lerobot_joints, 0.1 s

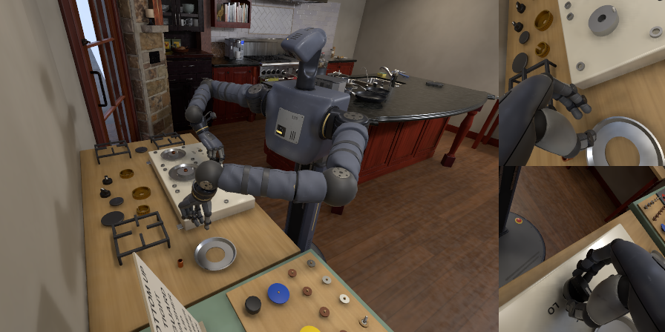R joints 60 85 -71 132 114 -65 -65, 299 -241 82, 0 0 -100, -22 97 0, 30, tips 15 23 124, 24 67 126, 6 68 125, -10 43 55, -22 42 50. L joints 84 28 -85 79 100 -70 -38, 570 70 91, -2 20 -98, -6 98 20, 22, tips 15 -28 124, 24 -66 126, 6 -65 126, -10 -40 66, -21 -39 59. Torso joints 673. Base. Camera 885 586 645, -60 -62 -50, -74 67 5
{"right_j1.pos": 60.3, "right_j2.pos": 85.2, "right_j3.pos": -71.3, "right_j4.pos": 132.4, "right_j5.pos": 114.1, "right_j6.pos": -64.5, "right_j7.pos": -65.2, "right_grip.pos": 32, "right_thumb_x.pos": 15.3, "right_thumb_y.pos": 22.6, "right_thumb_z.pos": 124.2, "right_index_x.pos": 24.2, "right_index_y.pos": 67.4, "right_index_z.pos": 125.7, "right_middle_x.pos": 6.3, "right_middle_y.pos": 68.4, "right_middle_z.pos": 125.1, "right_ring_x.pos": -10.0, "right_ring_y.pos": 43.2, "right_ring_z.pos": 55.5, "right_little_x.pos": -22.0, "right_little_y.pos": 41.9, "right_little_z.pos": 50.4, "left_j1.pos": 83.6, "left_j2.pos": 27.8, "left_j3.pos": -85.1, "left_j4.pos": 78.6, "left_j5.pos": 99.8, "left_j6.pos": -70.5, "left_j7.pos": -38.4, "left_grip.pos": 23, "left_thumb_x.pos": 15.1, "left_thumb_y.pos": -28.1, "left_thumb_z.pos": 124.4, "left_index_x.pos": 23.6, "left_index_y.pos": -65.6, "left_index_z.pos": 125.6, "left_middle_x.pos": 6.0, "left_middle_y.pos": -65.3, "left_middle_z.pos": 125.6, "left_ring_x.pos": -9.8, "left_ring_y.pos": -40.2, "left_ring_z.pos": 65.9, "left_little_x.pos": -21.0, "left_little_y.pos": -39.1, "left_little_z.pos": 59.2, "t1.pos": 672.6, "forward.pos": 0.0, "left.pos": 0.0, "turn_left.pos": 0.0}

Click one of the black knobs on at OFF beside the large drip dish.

{"right_j1.pos": 60.2, "right_j2.pos": 85.3, "right_j3.pos": -71.4, "right_j4.pos": 132.4, "right_j5.pos": 114.0, "right_j6.pos": -64.4, "right_j7.pos": -65.3, "right_grip.pos": 16, "right_thumb_x.pos": 17.0, "right_thumb_y.pos": 39.4, "right_thumb_z.pos": 120.2, "right_index_x.pos": 22.7, "right_index_y.pos": 58.9, "right_index_z.pos": 123.3, "right_middle_x.pos": 6.4, "right_middle_y.pos": 60.8, "right_middle_z.pos": 122.2, "right_ring_x.pos": -10.3, "right_ring_y.pos": 42.6, "right_ring_z.pos": 55.6, "right_little_x.pos": -21.4, "right_little_y.pos": 41.5, "right_little_z.pos": 50.6, "left_j1.pos": 80.0, "left_j2.pos": 27.2, "left_j3.pos": -85.8, "left_j4.pos": 77.6, "left_j5.pos": 97.5, "left_j6.pos": -67.5, "left_j7.pos": -39.6, "left_grip.pos": 24, "left_thumb_x.pos": 14.8, "left_thumb_y.pos": -28.1, "left_thumb_z.pos": 124.4, "left_index_x.pos": 23.6, "left_index_y.pos": -64.8, "left_index_z.pos": 125.6, "left_middle_x.pos": 5.5, "left_middle_y.pos": -64.8, "left_middle_z.pos": 125.6, "left_ring_x.pos": -9.9, "left_ring_y.pos": -40.5, "left_ring_z.pos": 65.0, "left_little_x.pos": -21.2, "left_little_y.pos": -39.1, "left_little_z.pos": 59.1, "t1.pos": 672.6, "forward.pos": -0.2, "left.pos": 0.0, "turn_left.pos": 0.0}
